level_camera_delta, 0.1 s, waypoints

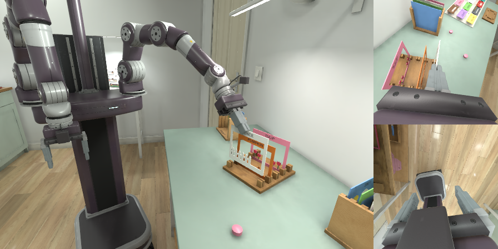R -391 333 565, 0 100 0, -86 0 -51, 94. L 188 233 588, 39 70 -60, -84 0 -54, 1. Base. Camera 1212, 0 35 94, 100 0 0

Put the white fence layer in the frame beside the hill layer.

R500500500500500500500 L493424534501499500499 B500500499
